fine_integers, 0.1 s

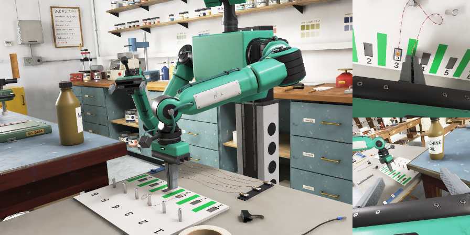R 573 -74 259, 66 74 -17, 74 -67 -4, 110. L 715 375 36, -1 0 -100, 2 -100 0, 2. Camera 1261 1104 393, -61 -77 -19, -78 63 -6
57349,-7382,25859,-18917,-7965,-15651,11000,71494,37505,3593,31399,342,-173,182

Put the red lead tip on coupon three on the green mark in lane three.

57339,-7398,25862,-18907,-7965,-15663,11000,71400,37475,3361,31398,344,-168,455
